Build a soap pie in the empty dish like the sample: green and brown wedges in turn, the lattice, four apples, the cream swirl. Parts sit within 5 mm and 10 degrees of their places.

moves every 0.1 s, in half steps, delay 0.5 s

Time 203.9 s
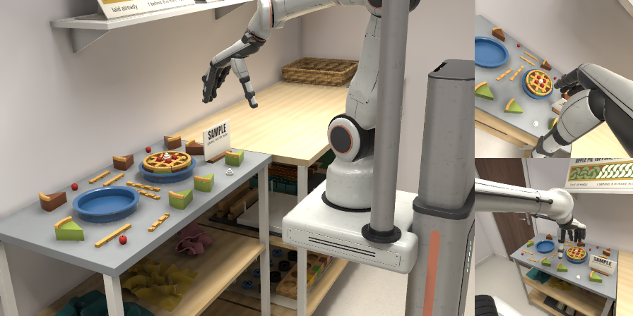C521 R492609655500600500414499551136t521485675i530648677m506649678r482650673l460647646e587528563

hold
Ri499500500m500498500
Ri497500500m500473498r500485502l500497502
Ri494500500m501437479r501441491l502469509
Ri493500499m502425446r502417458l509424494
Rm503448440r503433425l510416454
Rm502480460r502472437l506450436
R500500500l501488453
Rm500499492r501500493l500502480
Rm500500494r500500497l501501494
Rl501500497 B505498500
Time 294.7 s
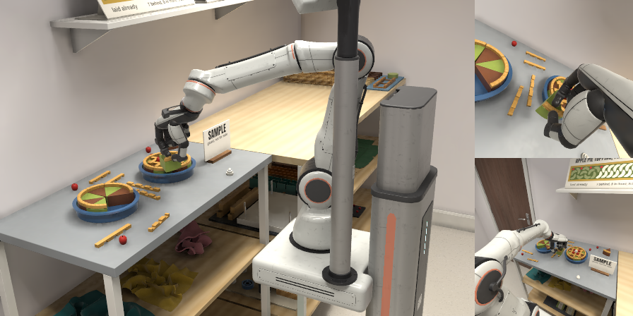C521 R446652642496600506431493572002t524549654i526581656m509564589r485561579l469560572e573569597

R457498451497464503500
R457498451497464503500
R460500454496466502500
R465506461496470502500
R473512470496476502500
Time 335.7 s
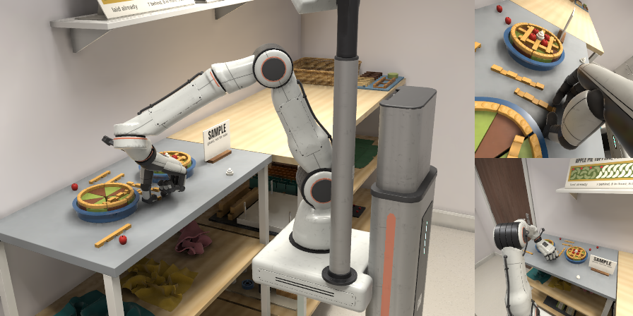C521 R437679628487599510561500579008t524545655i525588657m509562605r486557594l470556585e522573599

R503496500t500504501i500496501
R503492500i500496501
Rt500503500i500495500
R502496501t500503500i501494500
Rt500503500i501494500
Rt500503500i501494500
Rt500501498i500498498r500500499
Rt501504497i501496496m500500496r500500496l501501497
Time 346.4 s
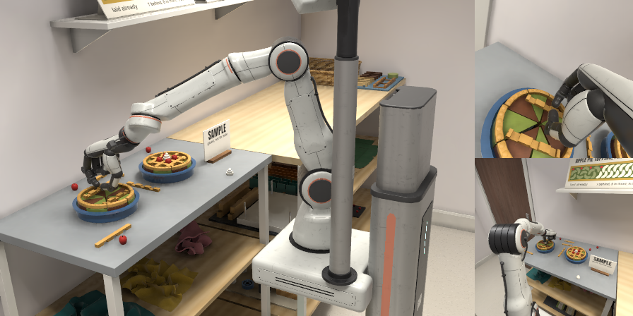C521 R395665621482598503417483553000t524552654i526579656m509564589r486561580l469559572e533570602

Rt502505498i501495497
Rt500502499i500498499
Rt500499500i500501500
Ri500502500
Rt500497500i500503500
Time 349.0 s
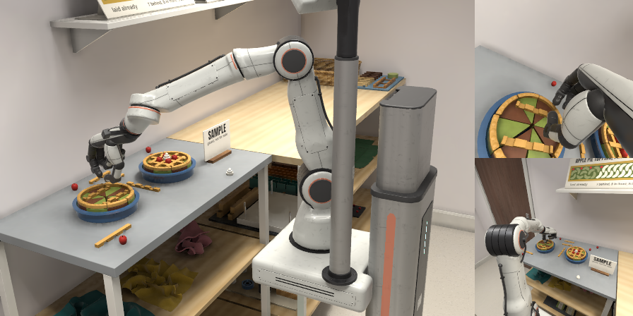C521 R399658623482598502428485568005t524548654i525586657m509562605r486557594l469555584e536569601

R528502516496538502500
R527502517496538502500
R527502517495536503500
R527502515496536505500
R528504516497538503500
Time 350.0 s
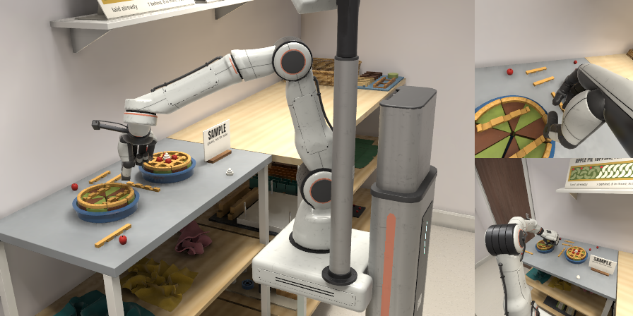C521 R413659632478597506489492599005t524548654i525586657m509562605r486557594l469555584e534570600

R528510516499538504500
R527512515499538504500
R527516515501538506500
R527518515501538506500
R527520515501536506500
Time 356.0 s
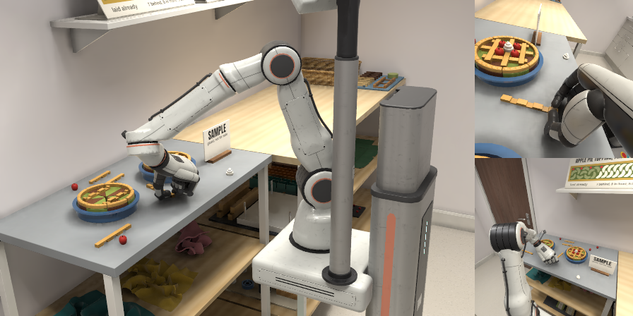C521 R445678633478594528578500562000t524551654i526579657m509563591r486560581l469558574e527572598

Rt500497500r500498506l501498505
Rm500497507
Rm500498510
Rm500500508r500500503l500500502
Rm500502505l500500502
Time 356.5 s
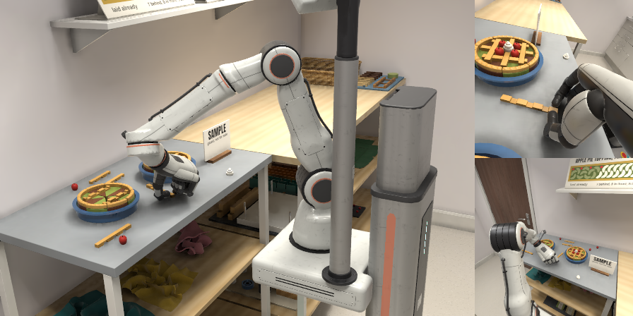C521 R445678633478594528578500562003t524548654i526582657m509563592r486560581l469558574e527572598

Rm500501503r500500503l500500502
Rr500500503l501500502
Rr500500503l501500502
Rr500500503l501500502
Rl500500502
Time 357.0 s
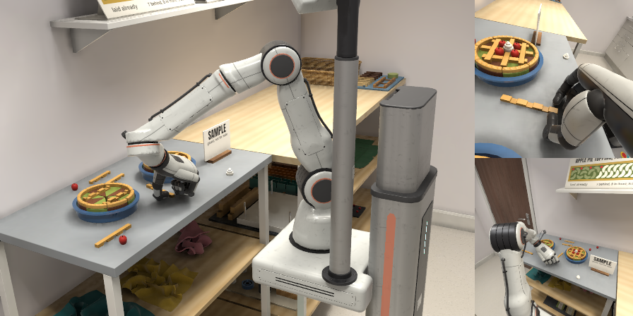C521 R445678633478594528578500562008t524545654i525588657m509561603r486558588l469556579e527572598

R500498503498498499500
R499496504494498498500l500499501
R496496507491496495500
R492496509491494492500
R490494512489494491500
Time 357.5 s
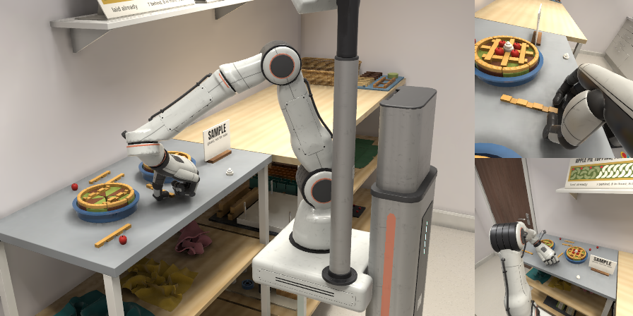C521 R445678633478594528578500562009t524545654i525588657m509562605r486557593l470556583e527572598

R490494512488494490500
R490494512488494490500
R490494512488494490500
R488494514486494488500
R488494514487494487500
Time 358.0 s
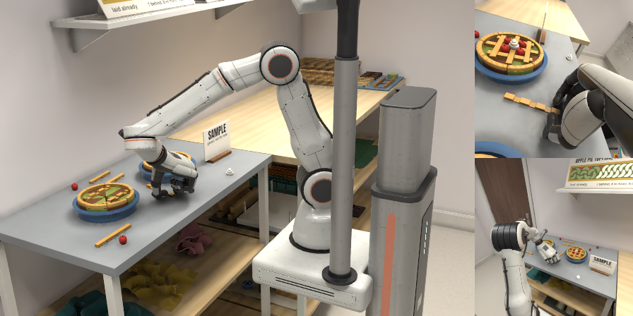C521 R444678635482596521576500565009t524545654i525588657m509562605r486557594l469555584e527572599

R490496512489494488500
R491496511489494491500
R494500508492496494500
R495508506495496496500
R497512503497498497500
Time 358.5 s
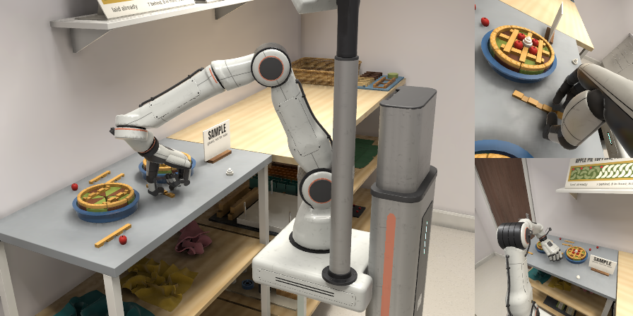C521 R441676637492599508572500569009t524545654i525588657m509562605r486557594l469555584e522573602

R500512503
R502510501
hold
hold
R503496500t500503500i500498500
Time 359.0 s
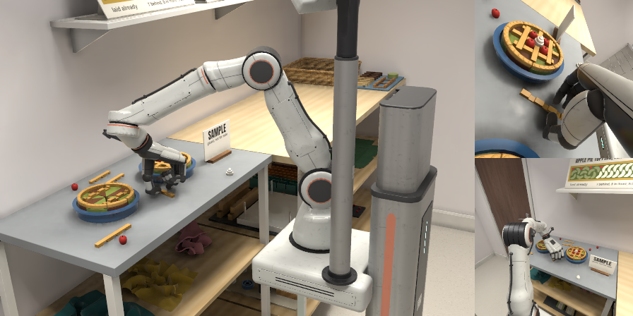C521 R439677639500600500569500573009t524545654i525588657m509562605r486557594l469555584e517576604

R503494500t500505500i500496500
R502494501i500495500
Rt500503500i500495500
Rt500503500i501495500
R503498500i501495500
Rt500503500i501495500
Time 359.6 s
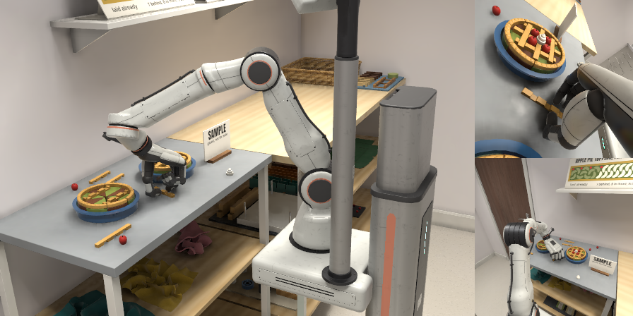C521 R439679639500600500569500572008t524546654i525587656m509562605r486557594l469555584e516576604

Rt500500499i500499499
R503496500t500503498i500497498m500500497r500500498l501501498
R502486501t501505497i501495497m500499495r500500496l501501496
R500472500500498500500t500503498i500497498r500500496
R497460497500492500500t501505498i501496498m500500495r500500496l500501496
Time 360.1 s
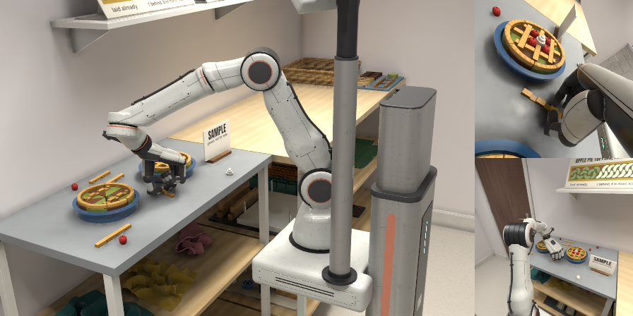C521 R439678639500600500569500572000t524551655i526580657m509562605r486557594l469555584e516576604

R491454492500484500500t501506498i501495498m500500495r499500496l500501497
R483458489500474500500m500500496r499500496l500501497
R479466488501466498500t501507497i501493497m500500496r500501496l500501497
R476472485503462500500t501508497m500500496r500501496l501501497
R476470482502462501500i501492496m500500496r500501496l500501497
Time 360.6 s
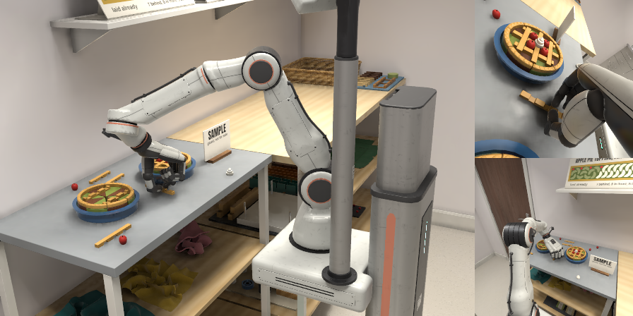C521 R439675639500600500568500573000t524551654i526579656m509561601r486557590l470556581e517576604

R477470484499462502500m500501497r500501497l500501497
R476472485499462502500
R476472485502462501500m500502498r500502498
R477474484502462501500
R477480484500462503500
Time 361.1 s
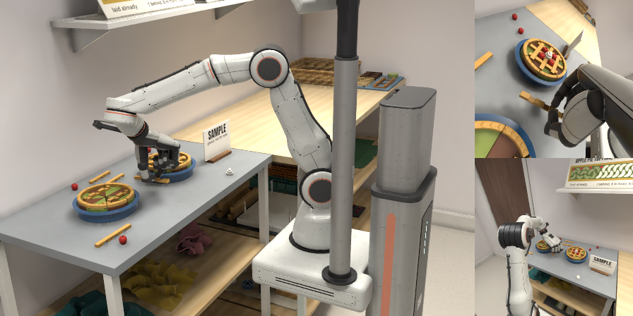C521 R434665636501600501548499588000t524552655i526579657m509562594r486558584l470558576e522574601

R476490485500462503500
R476496485500462503500
R477500484500462503500m500500499r499501499
R477500484500460503500
R477500484499460502500
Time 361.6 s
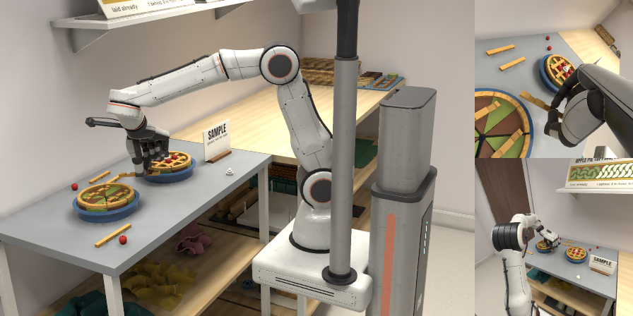C521 R427658631501600501513498599000t524552655i526579657m509564590r486560580l469559573e528572600

R477500484499462502500
R476502485499462504500
R476500485499462504500
R479502485500462503500
R477502484500462503500
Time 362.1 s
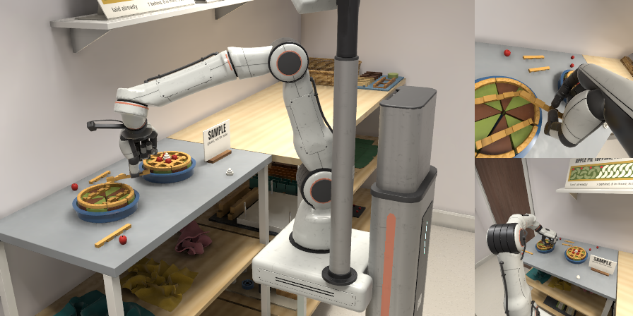C521 R419657627500600503476498597000t524552655i526579657m509564589r486561580l469559572e533570599

R476502485497462503500
R477500486497464503500
R479502488497464503500
R482504487497468503500
R484506492499474504500
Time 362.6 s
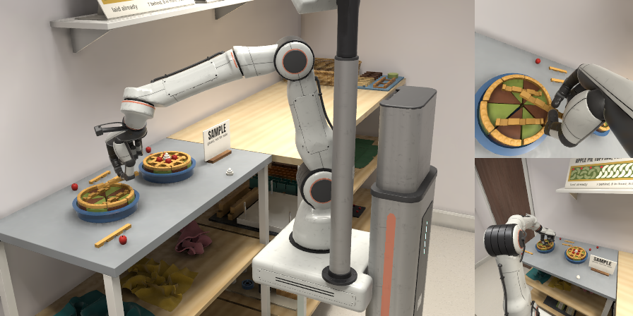C521 R412658622500600503443497582000t524552655i526579657m509564589r485561580l469559572e536569600

R490506494499482504500
R495506496499490502500
R498504499499494502500
hold
R503498503
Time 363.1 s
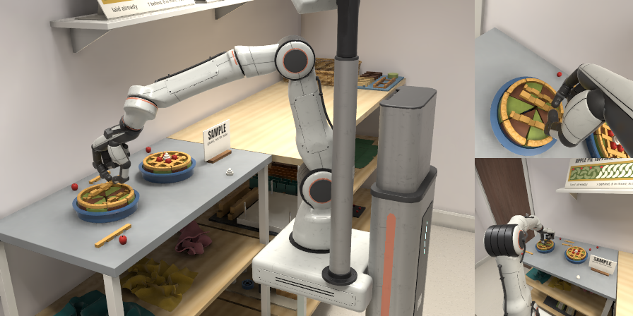C521 R406659618498600503418497558000t524552655i526579657m509564589r485561580l469559572e537569601

hold
R502500501499502502500
R502504501497504503500
R504508501496504502500
R504510501496504505500
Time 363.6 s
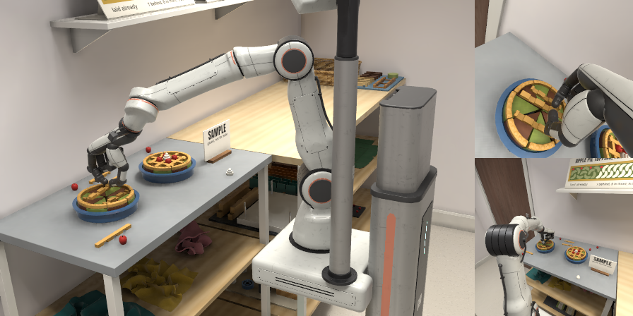C521 R403660617497600503413496549000t524552655i526579657m509564589r485561580l469559572e536569601

R502510501496504505500
R502510501497504503500
R502512501
R503510500
R503506500
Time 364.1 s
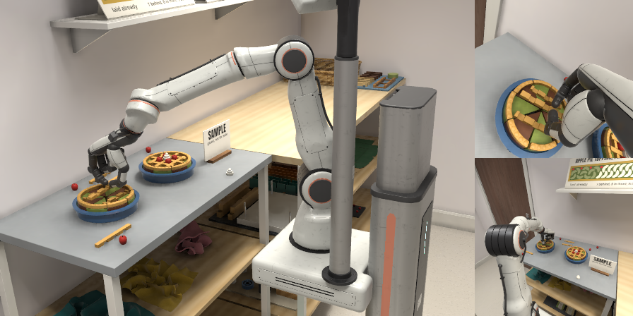C521 R404662617496600501414496551000t524552655i526579657m509564589r485561580l469559572e536569601

hold
hold
R502498501
hold
Rt501506497i501495497
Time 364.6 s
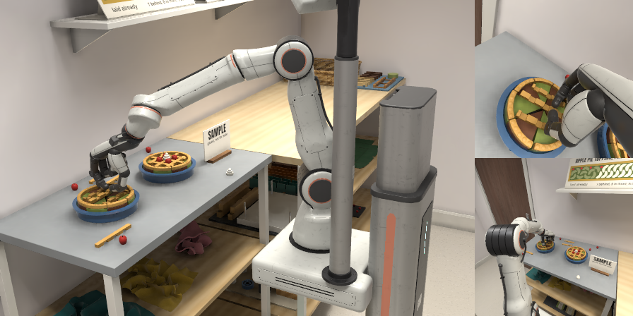C521 R403665617494600499415495553000t524552655i526579657m509564589r485561580l469559572e536569601

Rt500502499i500498499
Rt500499500i500501500
Rt500498500
Rt500497500i500502500
Rt500496500i499506500m500498506r500499502l500499502
Rt500498500m500497510r500497509l501497508
Rm500498511r500499507l500499506
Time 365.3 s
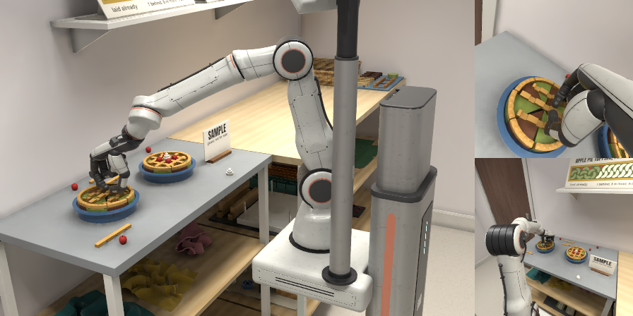C521 R403665617494600499415495553000t524552655i526579657m509564589r485561580l469559572e536569601

Rm499500509r500499503l501499503
Rm499502505r500500503l501500502
Rm500500503l501500502
Rm500500502r500500503l500500502
Rm500500502r500500503l500500502
